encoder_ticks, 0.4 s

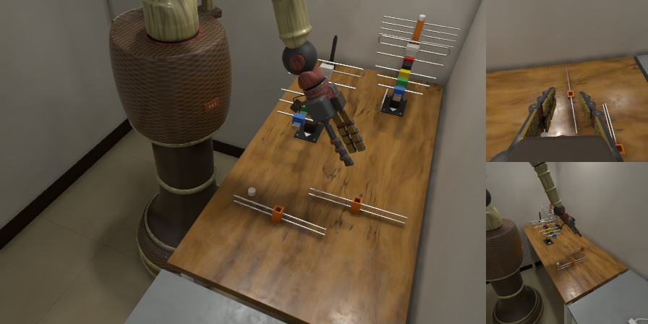R joints -4 14 54 91 -27 -17 16, 660 84 190, 58 17 -80, 29 -96 0, 50. Torso joints 371. Base. Camera 1010 -637 851, -53 51 -68, 69 72 0
2000,2210,2659,3081,1743,1855,2228,50,371,0,0,2048

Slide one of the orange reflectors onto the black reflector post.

2031,2368,2654,2981,1666,1806,2219,50,371,0,0,2048
